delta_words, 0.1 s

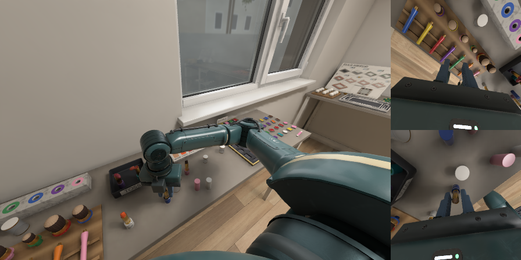R -97 418 234, -1 100 1, 100 1 -3, 24. L -447 309 46, 0 100 1, 44 -1 90, 30. Base. Camera 471, 0 57 82, 100 0 0

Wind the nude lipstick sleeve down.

R right 0 ccw 27 tipright 1 L right 0 B500500500
